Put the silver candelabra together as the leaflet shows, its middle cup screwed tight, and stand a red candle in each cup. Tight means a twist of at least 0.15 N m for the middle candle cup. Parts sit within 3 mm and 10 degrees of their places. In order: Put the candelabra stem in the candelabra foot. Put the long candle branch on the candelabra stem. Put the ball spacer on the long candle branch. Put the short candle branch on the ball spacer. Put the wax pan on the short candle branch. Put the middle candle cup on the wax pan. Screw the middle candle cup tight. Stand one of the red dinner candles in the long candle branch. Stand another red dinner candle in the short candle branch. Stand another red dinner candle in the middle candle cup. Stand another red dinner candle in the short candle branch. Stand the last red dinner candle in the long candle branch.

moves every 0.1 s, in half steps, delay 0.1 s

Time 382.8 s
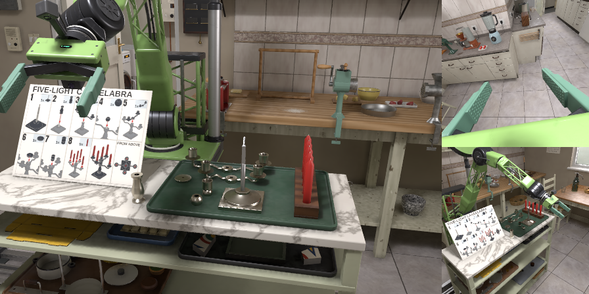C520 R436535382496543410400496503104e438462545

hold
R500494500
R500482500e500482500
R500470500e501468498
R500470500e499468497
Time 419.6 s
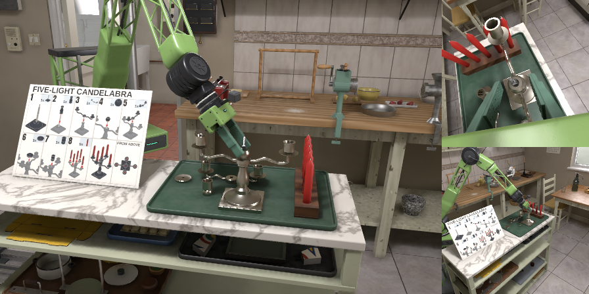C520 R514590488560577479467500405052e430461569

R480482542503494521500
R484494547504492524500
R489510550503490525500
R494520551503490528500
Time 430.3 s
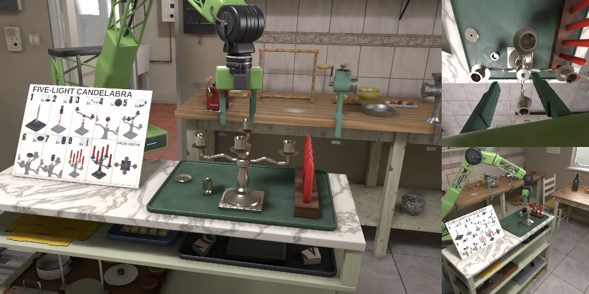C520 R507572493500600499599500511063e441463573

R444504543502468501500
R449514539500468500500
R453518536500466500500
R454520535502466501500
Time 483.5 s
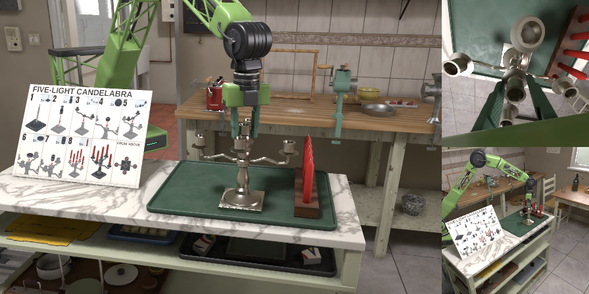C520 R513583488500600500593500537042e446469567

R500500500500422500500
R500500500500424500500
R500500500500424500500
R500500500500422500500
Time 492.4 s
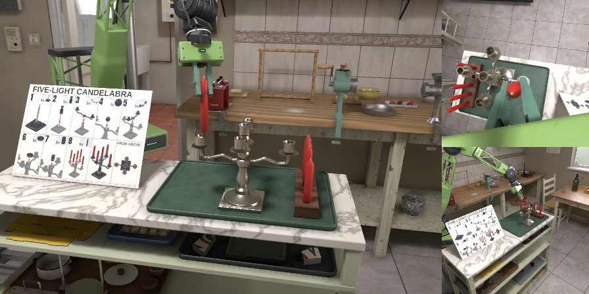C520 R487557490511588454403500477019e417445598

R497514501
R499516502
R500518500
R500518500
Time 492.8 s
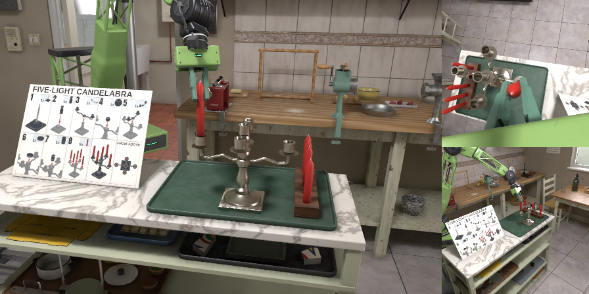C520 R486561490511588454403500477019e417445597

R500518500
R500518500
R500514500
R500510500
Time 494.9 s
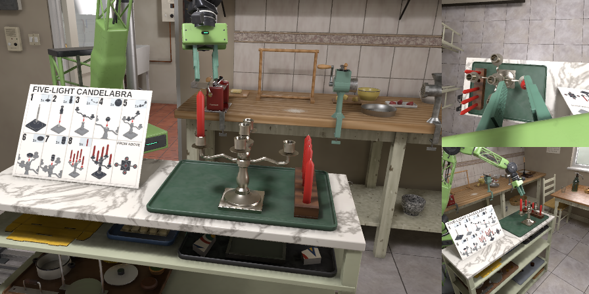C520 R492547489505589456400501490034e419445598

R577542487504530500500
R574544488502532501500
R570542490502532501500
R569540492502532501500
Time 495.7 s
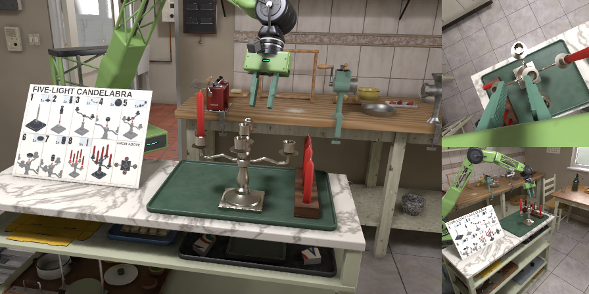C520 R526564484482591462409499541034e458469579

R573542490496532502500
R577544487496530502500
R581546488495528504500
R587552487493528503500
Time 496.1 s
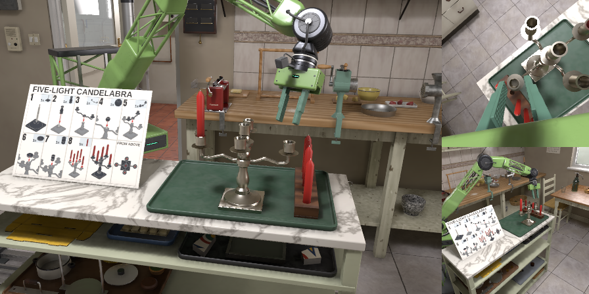C520 R541572482473590465420499560034e471482573

R575550486494522501500
R551544487496514502500
R527532491497508501500
R513518494
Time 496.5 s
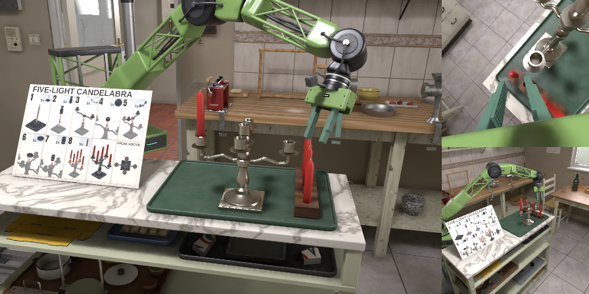C520 R556583479465588467431499572034e488501567

R502504497
hold
hold
R500500500
hold
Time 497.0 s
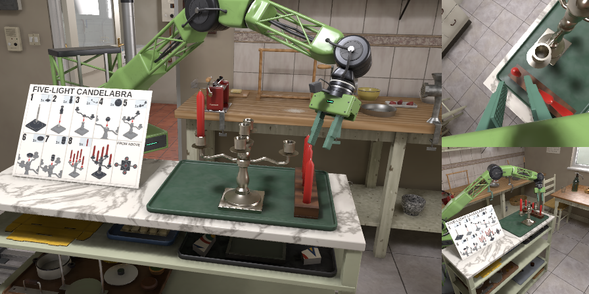C520 R558585478465588467432500573034e490503566

R496514495
R486536489
R480558480
R475568477
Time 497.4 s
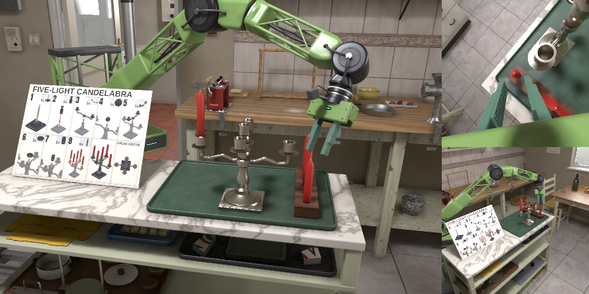C520 R556591477465588467432500573034e489504565

R478566479
R484550485
R489530491
R495512497
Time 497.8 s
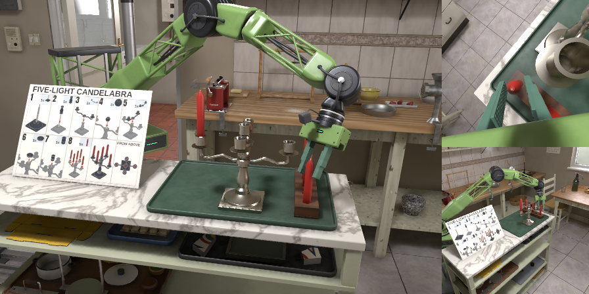C520 R552604472465587467432500573034e489508560

hold
hold
hold
R500500500500500500480
hold
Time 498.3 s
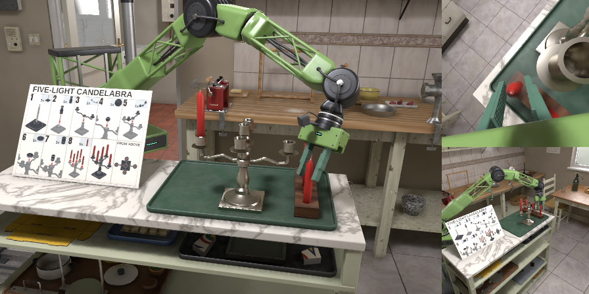C520 R551604472465588467432500573034e489508560

hold
hold
hold
hold
R500480500
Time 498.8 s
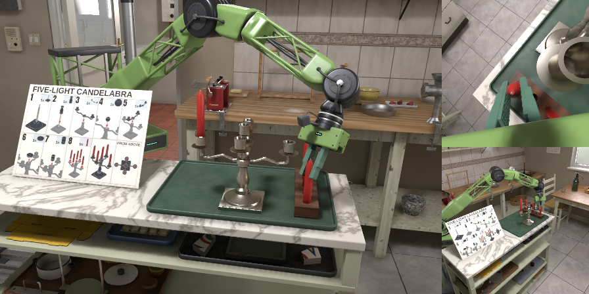C520 R551604472465588467432500573019e489508560

R500448500
R500420500
R500410500
R500408500500496500500
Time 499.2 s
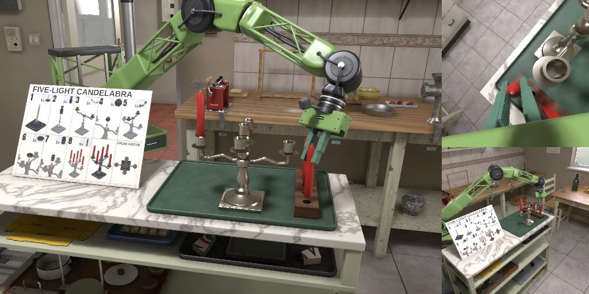C520 R552592472465588467432500573019e487504561

R500408500503490499500
R501420498503482499500
R499434497504476498500
R498444499505472496500
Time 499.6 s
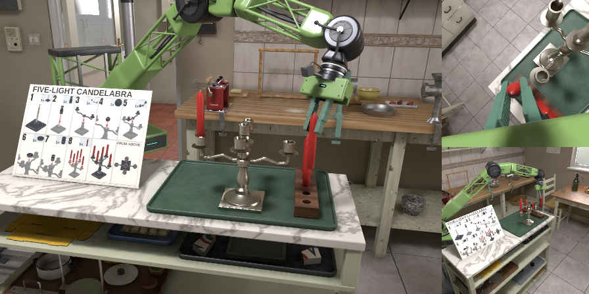C520 R552573472469588465425499566019e483497564

R495450497504470498500
R489456498504468498500
R485462498504470498500
R481464497502470497500
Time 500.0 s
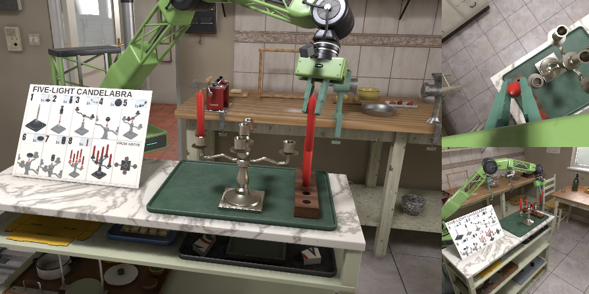C520 R549561472481590462410499544019e474486568

R479468496501470498500
R474470495501470498500
R472474496499470497500
R467478496498470499500
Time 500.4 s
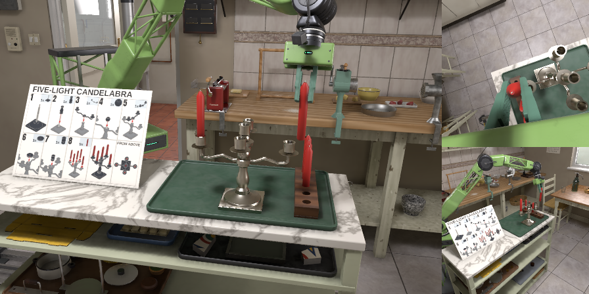C520 R545555471490591459403500524019e466479571

R464480496497470501500
R464486493497470501500
R462488497497468498500
R456490495496470500500
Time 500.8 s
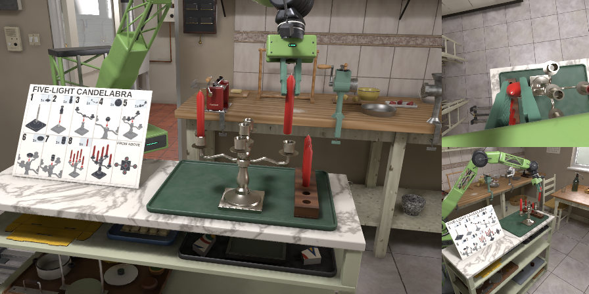C520 R537551470500590456400500501019e456471574

R449490494496470500500
R451492495496472500500
R454492494494478501500
R466496497496486500500
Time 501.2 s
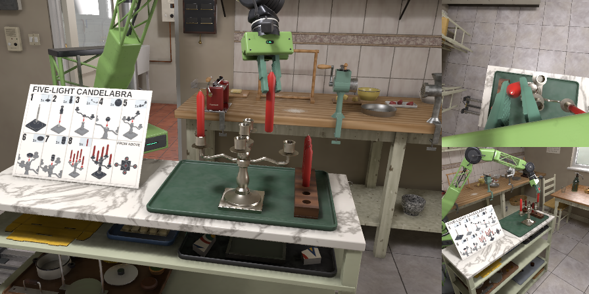C520 R526549468510588454402500479019e444462578

R482498498498494499500
hold
hold
hold
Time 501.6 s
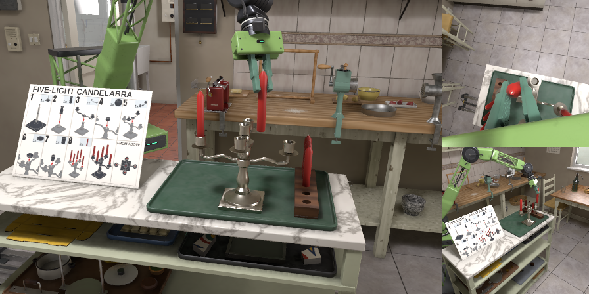C520 R523549468513587453403500474019e440460579

hold
R500500500
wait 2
R474502493
R449504487502500501500
R446504487
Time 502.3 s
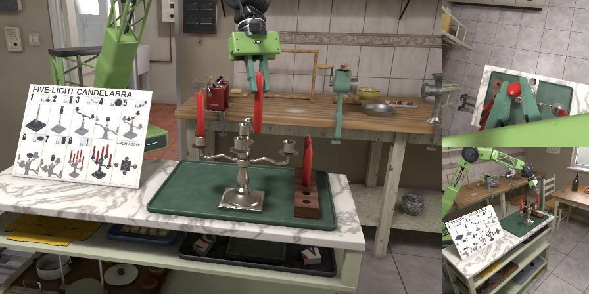C520 R519550467513587453403500474019e439459579

R459506490
R473510494
R485514498
R497516498
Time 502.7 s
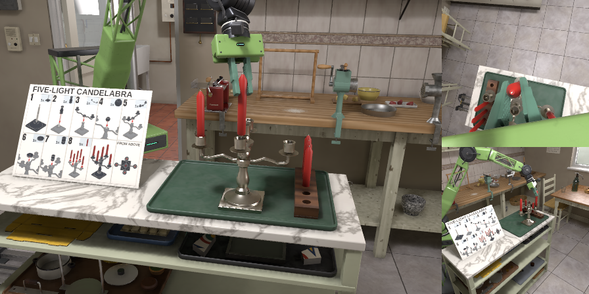C520 R511551465512588454403500474019e434457579

R498516499
R500518500
R500518500
R500518500
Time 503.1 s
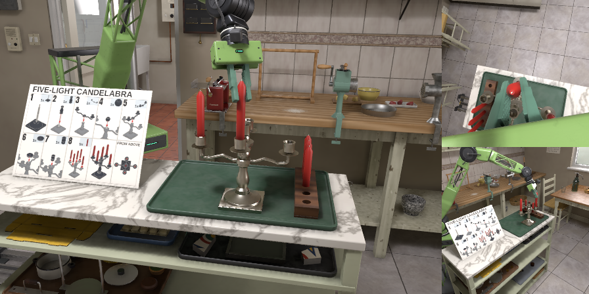C520 R511556465512588454403500474019e434458578

R500516500
R500514500
R500512500
hold
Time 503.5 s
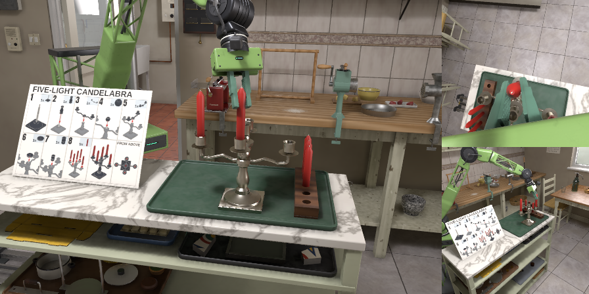C520 R511559465512588454403500474019e435459577

hold
R500502500500500500515
hold
hold
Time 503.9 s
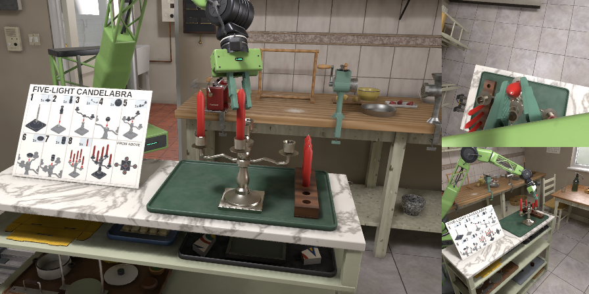C520 R511559465512588453403500474025e435459577

hold
R499496502
R497478512
R494456525
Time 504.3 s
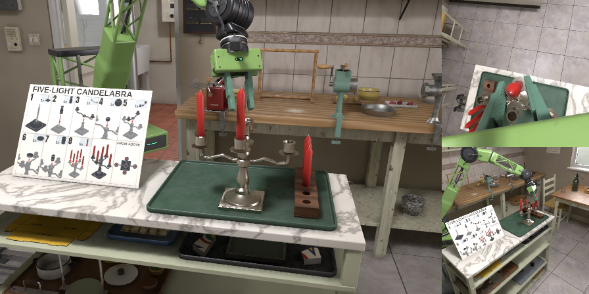C520 R510558465512588454403500474034e435459577

R493434536500502500500
R499434542500504500500
R527474543502506501500
R556522538502506501500
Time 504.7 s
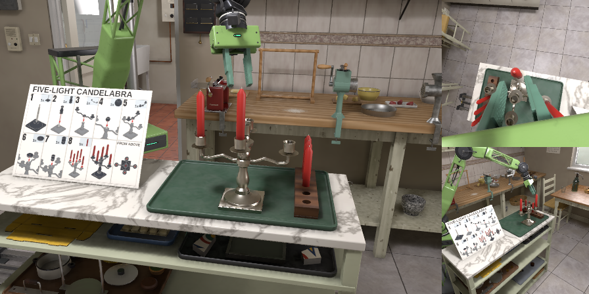C520 R510545474512587453403500476034e431454585

R572552532500508500500
R569552533500508500500
R570556531500508500500
R572558529500510500500
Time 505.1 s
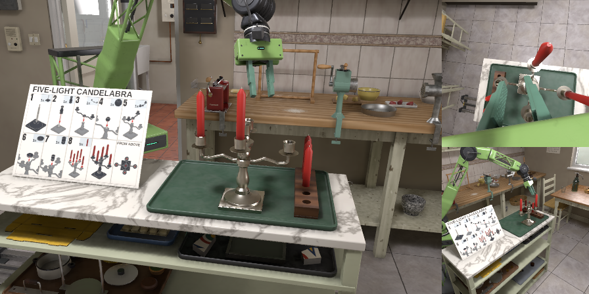C520 R527558482508588453401500483034e444459585

R570556531500510500500
R570556531500508500500
R569556533500508500500
R569554533500508500500
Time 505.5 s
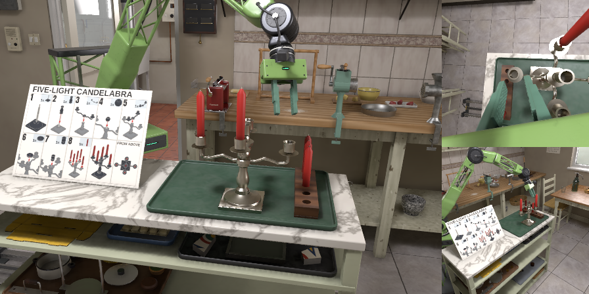C520 R541569488505588453401500489034e454465584

R570554531500506500500
R565556528500506500500
R548548521498504499500
R527540513498502499500
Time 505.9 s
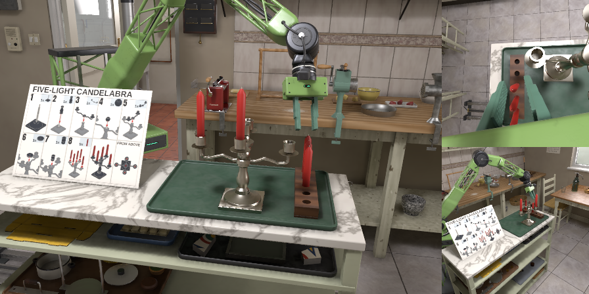C520 R556581495502588452400499495034e468473584

R512524508
R506510502
R500500500
hold
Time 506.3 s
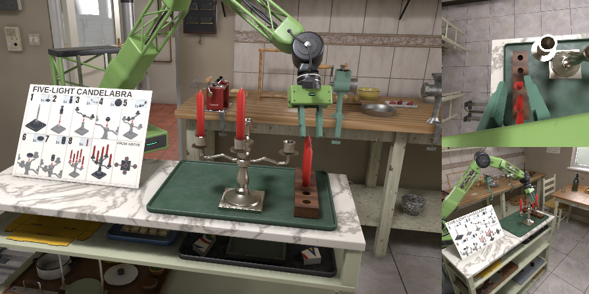C520 R559585496502587452400500495034e472476584

hold
R500500500
R500504500
R500524500
R500548500
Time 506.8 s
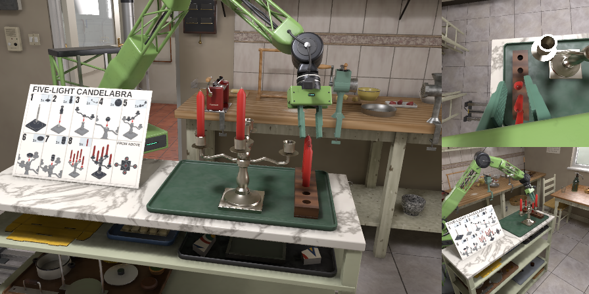C520 R558587496502587452400500495034e473477583

R500566500
R498572499
R498558499
R500540500
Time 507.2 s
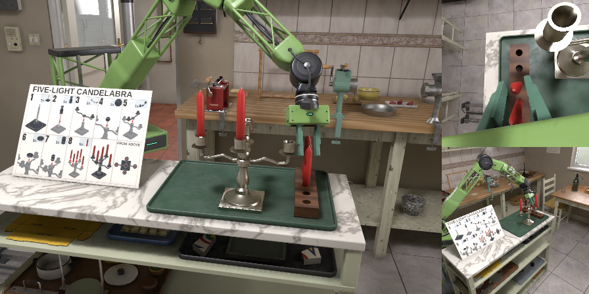C520 R558600496502587452400500495034e476481581

R499520502
hold
hold
hold
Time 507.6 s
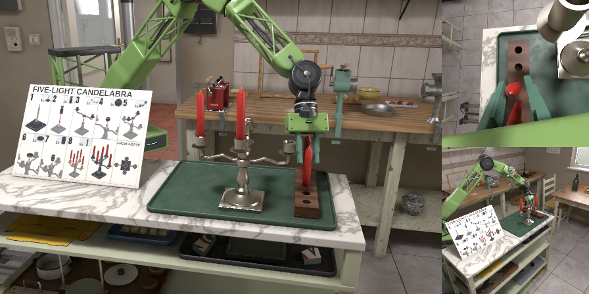C520 R558604496502587452400500495034e478483580

R500500500500502500480
hold
hold
hold
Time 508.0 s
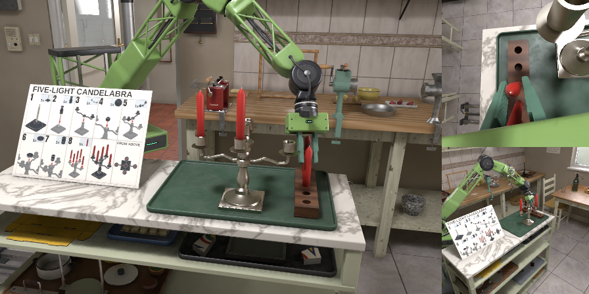C520 R558604496502587452400500496021e478483580

hold
hold
R500494500
R500466500
R500432500
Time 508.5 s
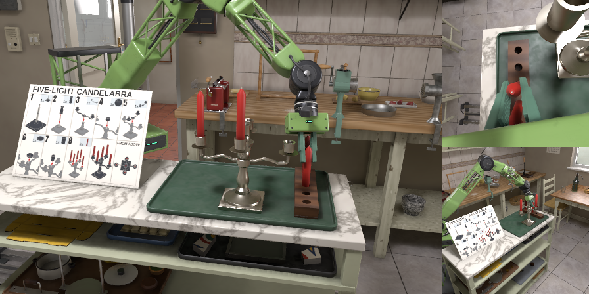C520 R558604496502587452400500496019e478483580

R496412500502498501500
R490410496502496501500
R478408493500492500500
R468408491501488498500
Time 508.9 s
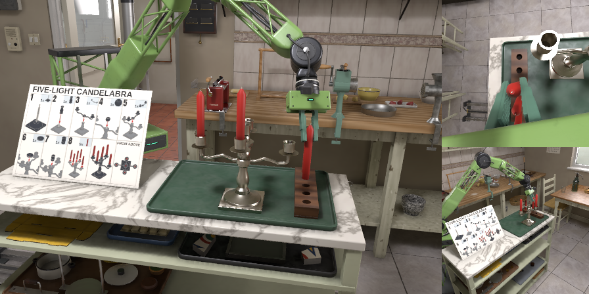C520 R557584495503588452400499494019e469474584

R454412487501486498500
R445418486500484500500
R436426485500482500500
R430432484500482500500
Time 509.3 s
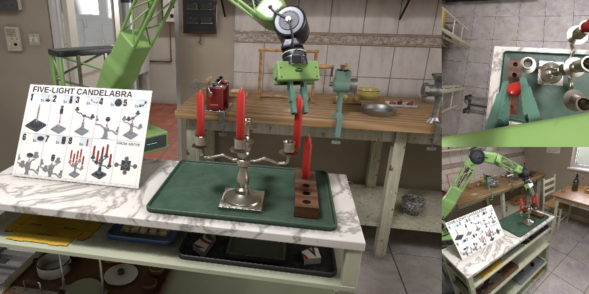C520 R548567493508588453401500484019e458465587

R427432480500482500500
R431436482500484500500
R443448485500490500500
R462464490499494502500
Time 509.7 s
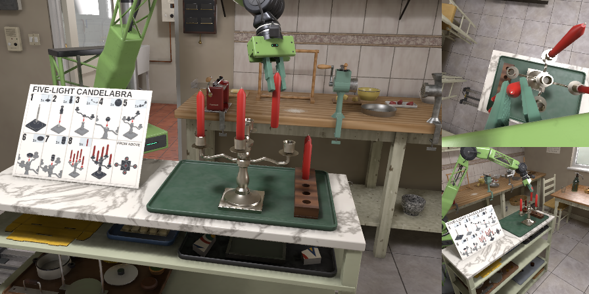C520 R532552489515588454405500470019e442456590

R480482494
R492492497
hold
R500500500
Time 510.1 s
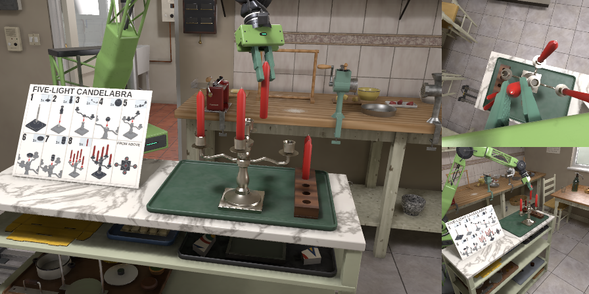C520 R526546487515588454405500468019e437453591

hold
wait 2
R474502495
R450506489
R445504489501500498500
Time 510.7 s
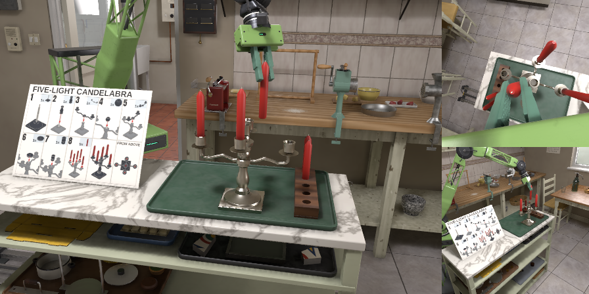C520 R522547487515588454405499468019e434452592

R460506491
R474508495
R488512497
R496516500
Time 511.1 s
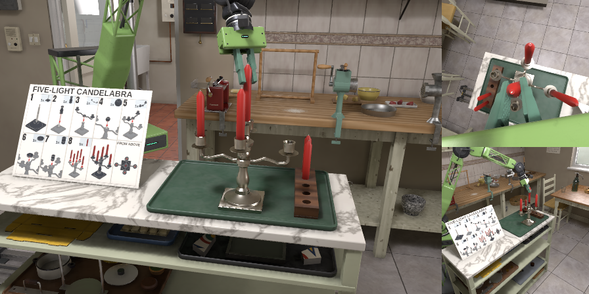C520 R515548485516588455405500468019e430451592

R498520499
R500524500
R500528500
R500522500
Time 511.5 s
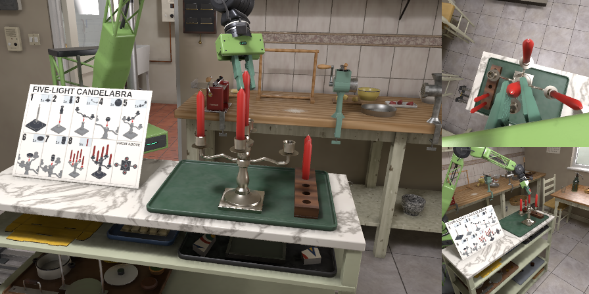C520 R514553485516588455405500468019e432452590

R500514500
hold
R500502500
hold
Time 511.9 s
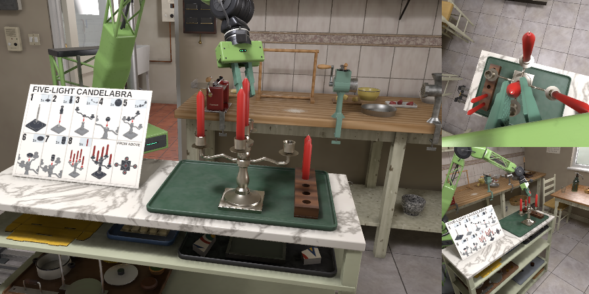C520 R514556485516588455405500468019e432452590

hold
R500500500500500500515
hold
hold
hold
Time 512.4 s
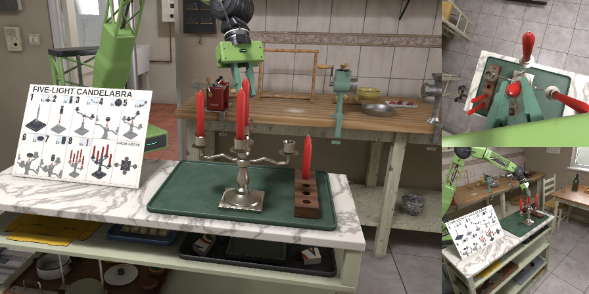C520 R514556485516588455405500468033e432452590

hold
hold
R498486506
R494464517
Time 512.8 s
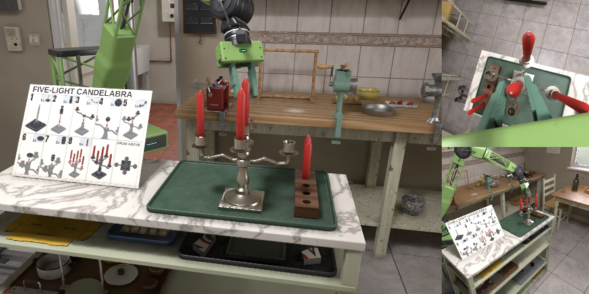C520 R514556485516588455405500468034e432452590

R491442532
R493430545500498500500
R515454547
R547506545502496501500
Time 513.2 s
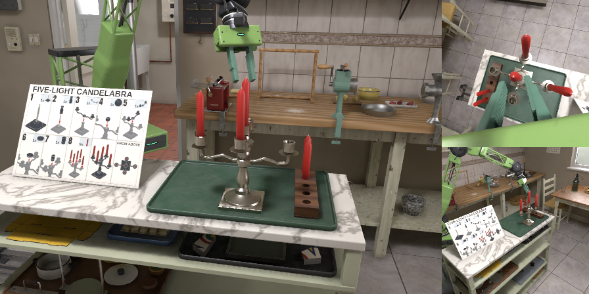C520 R513543493516587454406500467034e427447599

R571552538502496501500
R573560537502496501500
R572556539500494500500
R573558537500494500500
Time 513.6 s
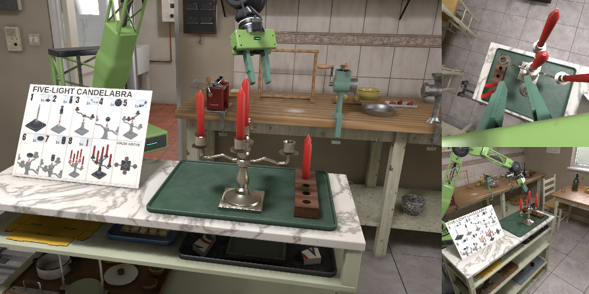C520 R526551501517588456406500465034e435450598

R573560537500494500500
R573558537501494498500
R573558537501494498500
R573558537500496500500
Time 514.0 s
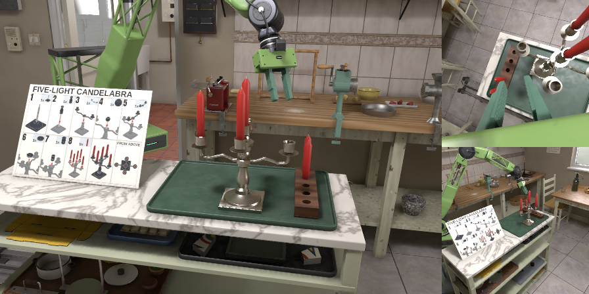C520 R542564509519588457408500460034e447456597

R572558539502496501500
R571558538502496501500
R561554532500496500500
R541548521
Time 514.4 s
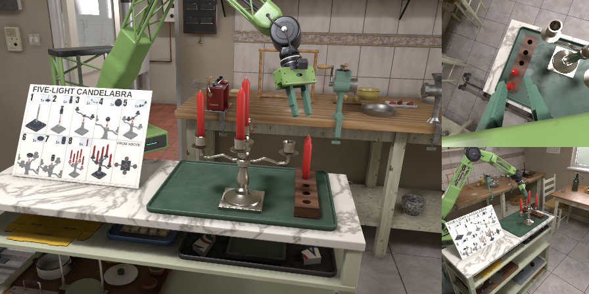C520 R560579519519589458410499457034e464465597

R520534510
R510516504
hold
hold
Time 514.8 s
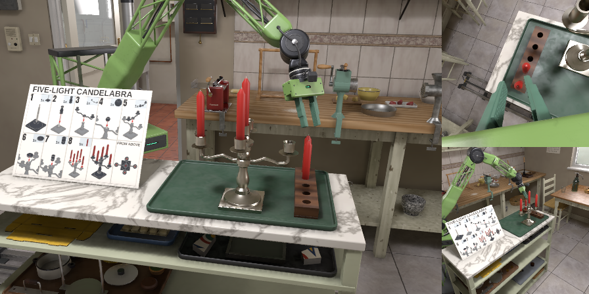C520 R565585521520588458410500457034e467467596

R500500500
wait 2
R500524500
R497552501
R498570499
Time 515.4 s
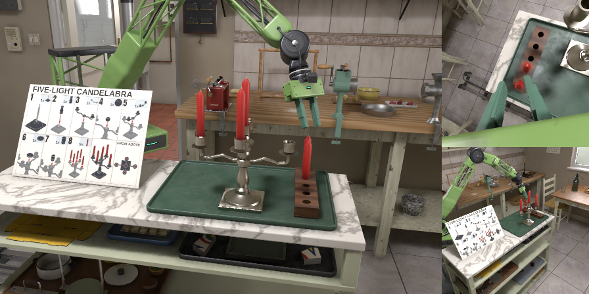C520 R565587521520588458410500457034e468468596

R497568501
R500558500
R500542500501498498500
R497518501
